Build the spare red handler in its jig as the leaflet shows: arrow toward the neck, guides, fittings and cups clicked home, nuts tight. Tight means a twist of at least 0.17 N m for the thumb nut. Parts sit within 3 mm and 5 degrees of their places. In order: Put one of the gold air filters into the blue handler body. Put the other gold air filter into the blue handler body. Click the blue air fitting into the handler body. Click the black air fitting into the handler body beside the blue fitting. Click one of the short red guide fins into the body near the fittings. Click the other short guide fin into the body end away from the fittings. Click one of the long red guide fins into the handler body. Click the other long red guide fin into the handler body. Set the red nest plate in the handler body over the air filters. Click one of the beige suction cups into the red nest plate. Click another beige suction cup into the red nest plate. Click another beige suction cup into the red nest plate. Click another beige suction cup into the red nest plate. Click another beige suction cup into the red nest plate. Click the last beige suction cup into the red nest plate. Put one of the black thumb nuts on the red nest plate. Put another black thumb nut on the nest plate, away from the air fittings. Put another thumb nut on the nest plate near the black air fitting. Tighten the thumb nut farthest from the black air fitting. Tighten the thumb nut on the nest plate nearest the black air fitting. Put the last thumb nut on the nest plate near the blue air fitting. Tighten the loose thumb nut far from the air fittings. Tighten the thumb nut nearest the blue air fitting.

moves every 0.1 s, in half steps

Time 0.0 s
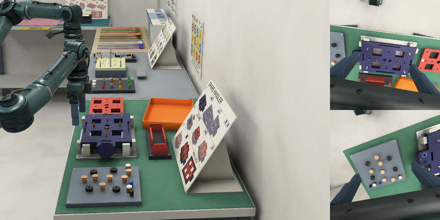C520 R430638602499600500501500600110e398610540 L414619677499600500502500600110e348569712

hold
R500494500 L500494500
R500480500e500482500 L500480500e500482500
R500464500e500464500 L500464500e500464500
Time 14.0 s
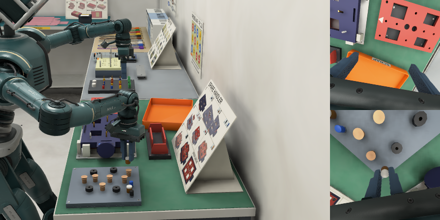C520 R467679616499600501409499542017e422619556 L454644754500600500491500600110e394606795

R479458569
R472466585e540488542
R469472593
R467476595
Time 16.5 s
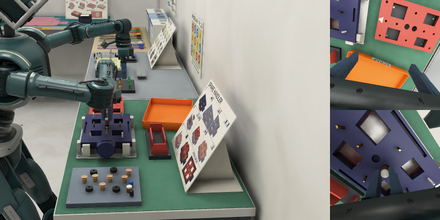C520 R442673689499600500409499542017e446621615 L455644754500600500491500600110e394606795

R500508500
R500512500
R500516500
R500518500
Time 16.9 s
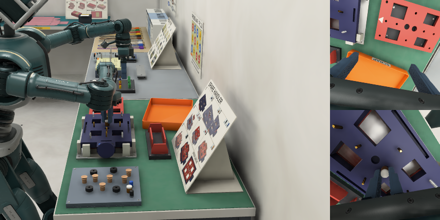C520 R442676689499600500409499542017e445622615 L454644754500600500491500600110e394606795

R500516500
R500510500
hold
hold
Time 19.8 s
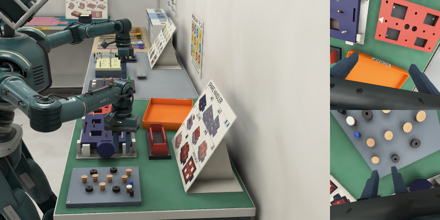C520 R464671605499600500402499518028e415614550 L455644754500600500491500600110e394606795

R527516401500490500500
R525518403498490500500
R522522411498492500500e473492483
R520526423500494500500
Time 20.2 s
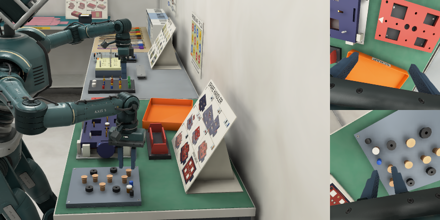C520 R470675584499600500401499511028e407614544 L454644754500600500491500600110e394606795

R515526445500494500500
R508526468
R505518486
R502508496
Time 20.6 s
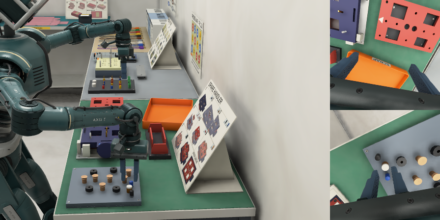C520 R472680576499600500400499509028e406614544 L455644754500600500491500600110e394606795

hold
hold
R498514502
R498528502500500498500
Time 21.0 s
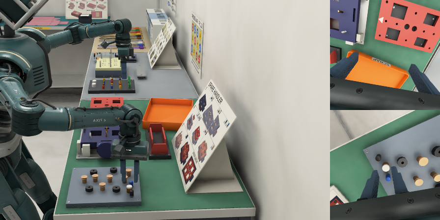C520 R472681576499600500400499509028e406615544 L454644754500600500491500600110e394606795

R498532502
R498528502
R500518500
hold
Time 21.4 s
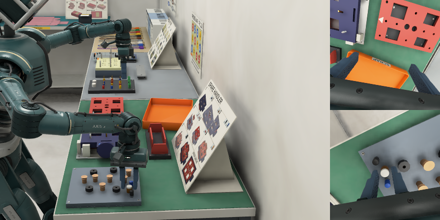C520 R471687576499600500400499509028e406617544 L455644754500600500491500600110e394606795

R500500500
R500500502500500500472
R500500500
hold
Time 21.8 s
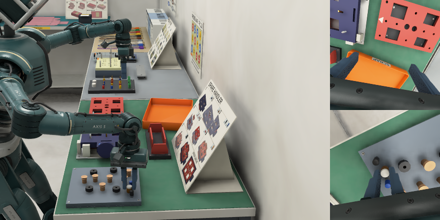C520 R471687577499600500400499509018e406617544 L455644754500600500491500600110e394606795

hold
hold
hold
R500476500
R498454504
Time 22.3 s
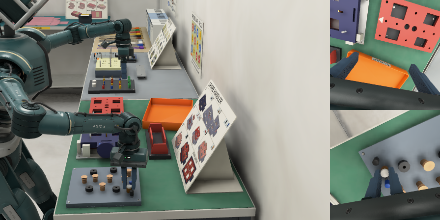C520 R471685576499600500400499509017e406616544 L455644754500600500491500600110e394606795

R493442526500502500500
R485446553500504500500
R480452577500508500500
R473460593500510502500
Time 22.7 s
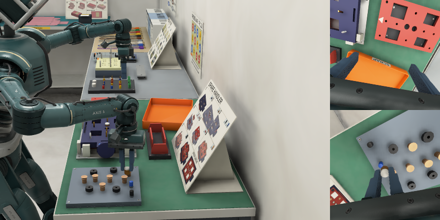C520 R469674587500600500401500512017e407614544 L455644754500600500491500600110e394606795

R471466599500510502500e539492524
R471472603500508500500
R473476605502508500500
R471478605502510500500
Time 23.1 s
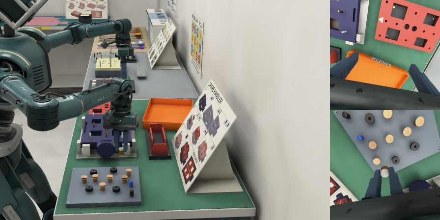C520 R462667609500600500402500519017e416613550 L454644754500600500491500600110e394606795

R471480605500510500500
R471482605500510500500e559492557
R471484607502510500500e559494565
R471488605502508500500e556502573
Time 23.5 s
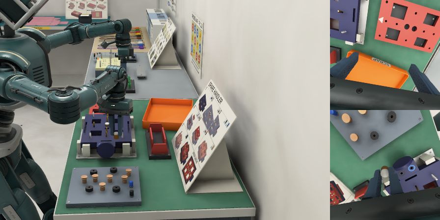C520 R456663632500600499404500526017e429613563 L454644754500600500491500600110e394606795

R471492605502508500500e554498579
R471496607500510500500e552502587
R471498609500510500500e547500594
R471504607502510500500
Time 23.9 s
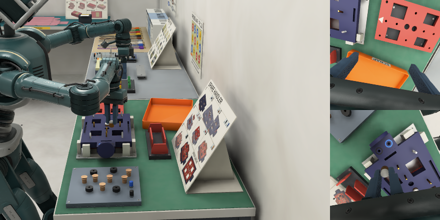C520 R450662655500600499406500533017e440613582 L455644754500600500491500600110e394606795

R471512605502508500500
R473522601502508500500
R476534585500508500500
R481544567500508500500
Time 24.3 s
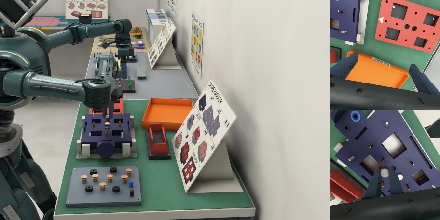C520 R444667676499600499408500539017e446616602 L455644754500600500491500600110e394606795

R490540540
R497532516502502500500
R500516502502502500500
hold
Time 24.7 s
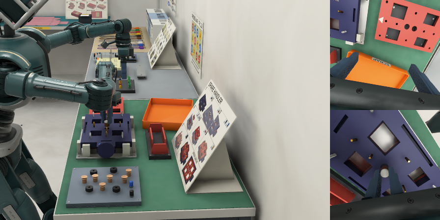C520 R442673682499600500409499542017e446619607 L455644754500600500491500600110e394606795

R500500500
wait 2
R500502498
R502506498
R502508500
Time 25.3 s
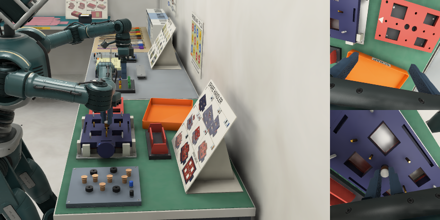C520 R443674682499600500409499542017e446620607 L454644754500600500491500600110e394606795

R500508500
R498512500
R500516500
R500516500
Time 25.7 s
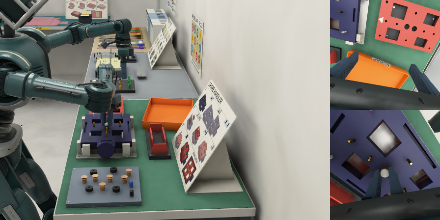C520 R443677682499600500409499542017e445621607 L454644754500600500491500600110e394606795

R500514500
R500508500
hold
hold
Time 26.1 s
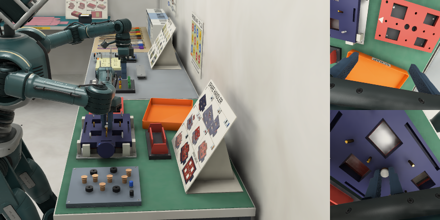C520 R443678682499600500409499542017e445622607 L455644754500600500491500600110e394606795

R500500500498500500515
R500500500498500500511
R500500500500500500500
hold
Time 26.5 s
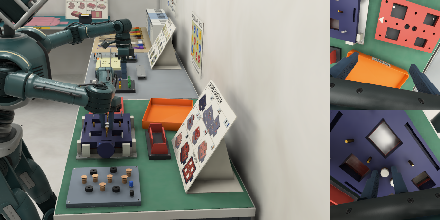C520 R443678682499600499409500542028e445622607 L455644754500600500491500600110e394606795

R500492500
R500478500
R505464486500498500496
R510454464500496500500
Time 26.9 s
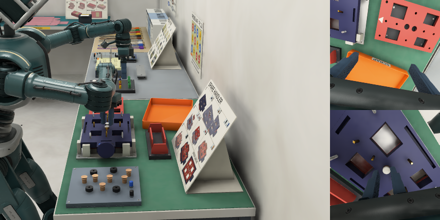C520 R443673680499600499409500541024e446620606 L455644754500600500491500600110e394606795

R519454437500496500500e497466440
R528466411500494500500
R531480395500492500500
R531490393500492500500
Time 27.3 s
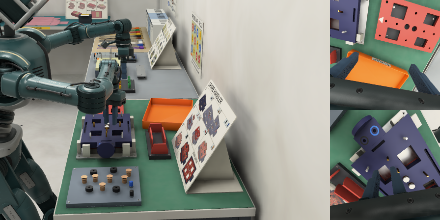C520 R449666660500600500407500536024e443615588 L455644754500600500491500600110e394606795

R533498394498492500500
R533502394498492502500
R533504394500492502500
R533506394500492500500e448492423
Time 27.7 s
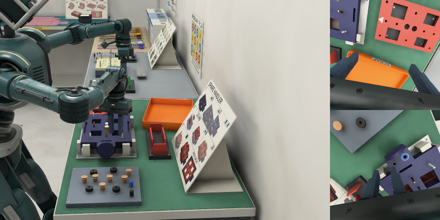C520 R456667637499600500405499530024e433615568 L455644754500600500491500600110e394606795

R533508394498492500500e445492429
R533510394498492500500e445494437
R533516396500492500500
R533518394500494500500
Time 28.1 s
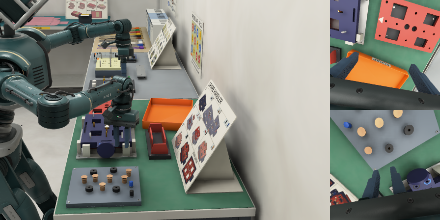C520 R463669614499600500403499525024e421614554 L454644754500600500491500600110e394606795

R533520394498494500500
R533524396498492500500
R529528405500492500500
R526530415500494500500
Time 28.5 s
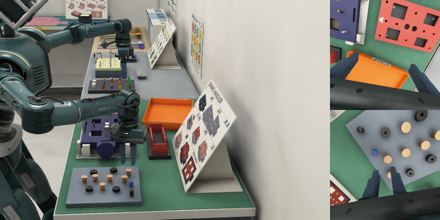C520 R470675592499600500402499519024e412614547 L455644754500600500491500600110e394606795

R519530435500494498500
R512528463
R505518484498498500500
R502508496
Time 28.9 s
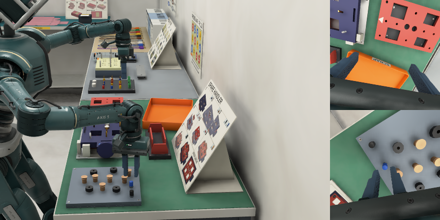C520 R472680584499600500401499517024e409616546 L455644754500600500491500600110e394606795

hold
hold
hold
R500514500
R500530500502500500500e504500502
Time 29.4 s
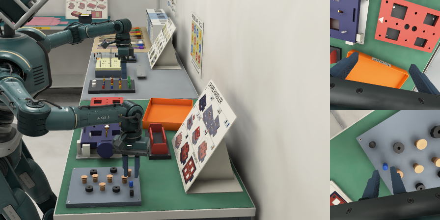C520 R472681584499600500401499517024e410616546 L454644754500600500491500600110e394606795

R500534500e502504502
R500526500e502506502
R498518502
hold
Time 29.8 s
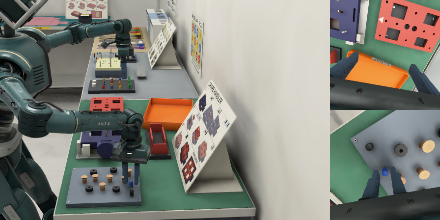C520 R472687584499600500401499517024e410617546 L455644754500600500491500600110e394606795

R500502500
R500500500500500500476
hold
R500500500
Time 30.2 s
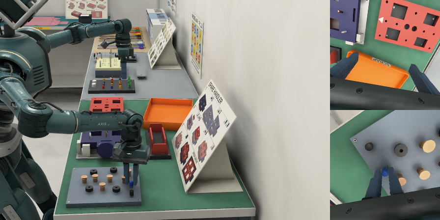C520 R472687584499600500401499517013e410617546 L455644754500600500491500600110e394606795

hold
hold
hold
R500490500
R500480500
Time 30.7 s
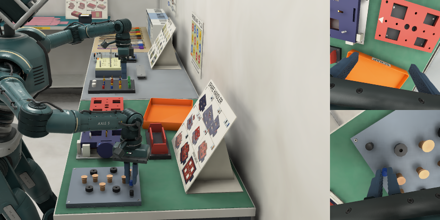C520 R472686584499600501401499517011e410617546 L455644754500600500491500600110e394606795

R500464500
R498450504
R487444523500506500500
R474448549500512500500
